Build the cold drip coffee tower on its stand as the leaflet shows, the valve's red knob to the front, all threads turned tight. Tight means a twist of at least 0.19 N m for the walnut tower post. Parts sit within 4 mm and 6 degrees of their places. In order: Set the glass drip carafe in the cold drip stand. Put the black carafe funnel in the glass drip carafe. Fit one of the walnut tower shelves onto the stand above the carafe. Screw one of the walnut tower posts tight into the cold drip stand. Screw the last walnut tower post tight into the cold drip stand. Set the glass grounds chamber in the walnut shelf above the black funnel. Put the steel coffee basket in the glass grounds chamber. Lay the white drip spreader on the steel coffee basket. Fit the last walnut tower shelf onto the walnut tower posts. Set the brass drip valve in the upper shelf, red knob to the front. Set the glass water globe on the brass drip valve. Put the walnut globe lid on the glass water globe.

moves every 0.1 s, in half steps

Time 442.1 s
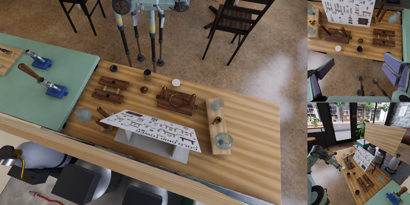C567 R487629404492586450401500516120e535645474

hold
E499491
E496470
E493447
E492439
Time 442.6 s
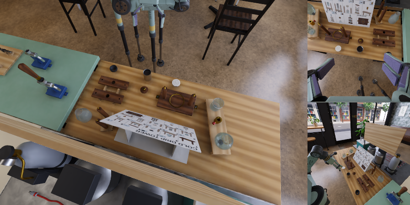C567 R487629404492586450401500516120e535645474

E494453
hold
hold
hold
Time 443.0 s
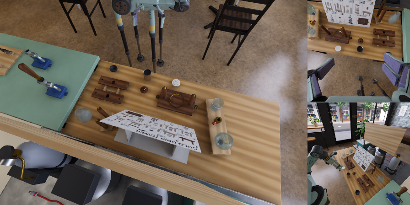C567 R487629404492586450401500516120e535645474

hold
hold
hold
R478508485498500500497e500480512
R454516466496502501495e499456522
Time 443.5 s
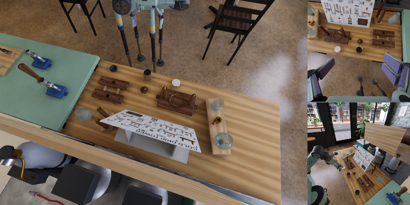C567 R485630403492586449401500516119e535643475

R432524451494502501500e499438522
R421528443492504503500e498448488
R413532438492504503500
R412530434489504505496
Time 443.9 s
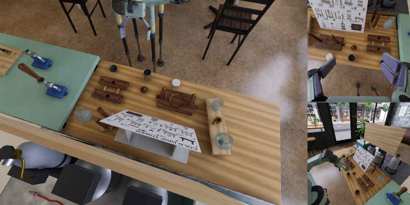C567 R468636390491583446402500517114e535632472

R410532434489504505500
R410532436489506505497
R412532436490506503500
R410534434488506502500
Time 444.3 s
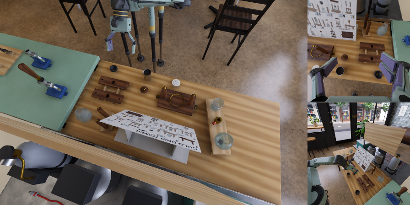C567 R450643376487580441402500521109e533627454

R414534436487504504500
R414534436487504504500
R414534436488504502500
R412536434488506502500
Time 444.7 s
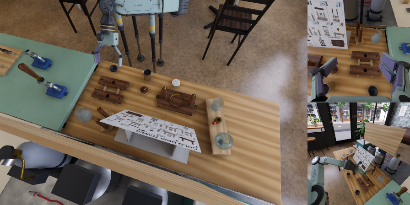C567 R432650363484574435403500523109e526623436

R412538434489506505500
R416538435489504505500
R414540434488504502500
R416540435488504502500
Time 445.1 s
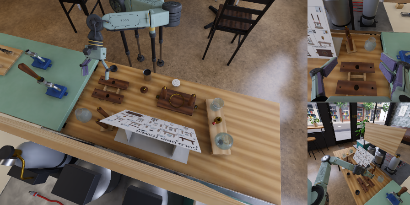C567 R415658350481569430403500526109e515624417

R416542435490504503500
R420544435490504503500
R422548435490504503500
R424552434490504503500
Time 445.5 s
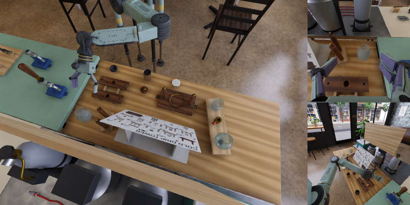C567 R399667336478564427404500528109e502629402

R432558437492504503500
R445558444492504503500
R467550459
R483536474
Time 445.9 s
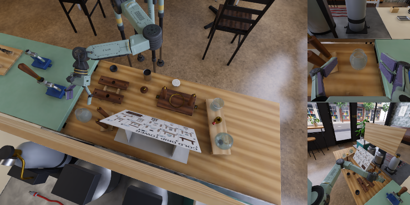C567 R389678326476561424405500530109e492637395

R494520487
hold
R500502498
hold
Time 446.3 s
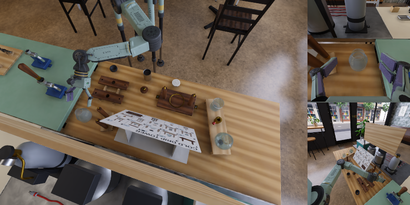C567 R389680325476561424405500530109e491639394

hold
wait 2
R499520494
R498540486498500500500
R495552479e489528494
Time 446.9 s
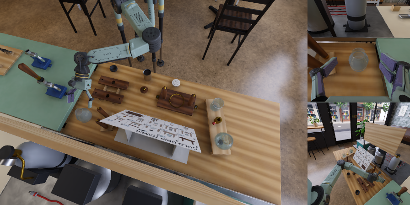C567 R389682324476561424405500530109e490642394

R495550479e487524494
R495546479e487522494
R495544477
R493540477
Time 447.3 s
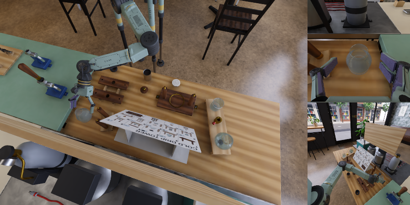C567 R387692319476560424405500530109e488647393

R493540479
R494534481
R496526483
R497514492
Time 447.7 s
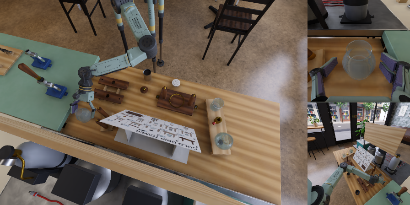C567 R386701315476560424405500530109e485651392

hold
hold
R500498502500498500461
hold
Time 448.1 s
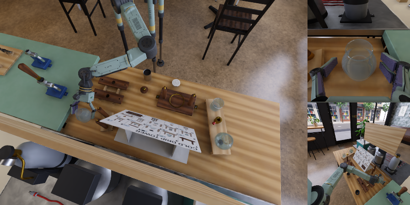C567 R386701314477560424405500530108e485652392

R498500500
hold
hold
hold
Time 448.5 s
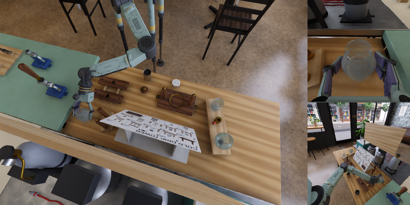C567 R386701314477560424404500529079e484652391

hold
hold
hold
hold
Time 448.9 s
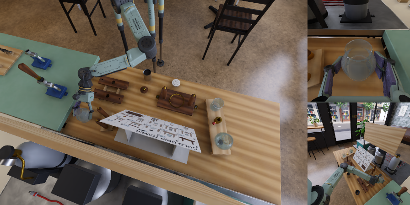C567 R386701314477560424404500529079e484652391

R500480500
R500460500e504474499
R500446502e506466499
R499442506e504462499
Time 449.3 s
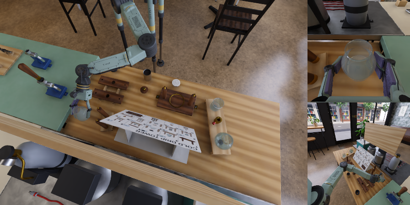C567 R386693315477560424404500529078e485648391

R493438523e502460498
R484430544
R475432565
R470440579
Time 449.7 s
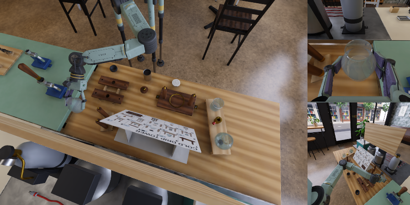C567 R382680325477560424404500529078e485640391

R466450588
R466456588500500500500
R467462586e475474489
R467466584e469470488
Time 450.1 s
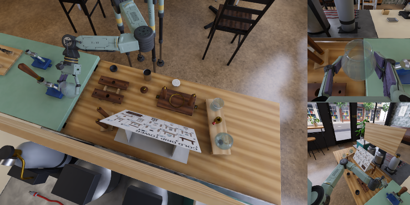C567 R376671343476560424405500530078e481635389

R475476565
R482488546
R491492523
hold
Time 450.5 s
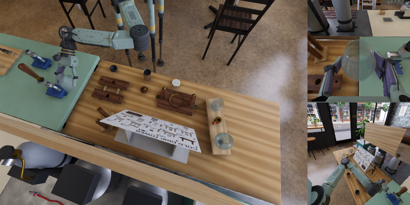C567 R373668351477560424404500529078e477632388

R500500502
hold
hold
B500501500
B500504500
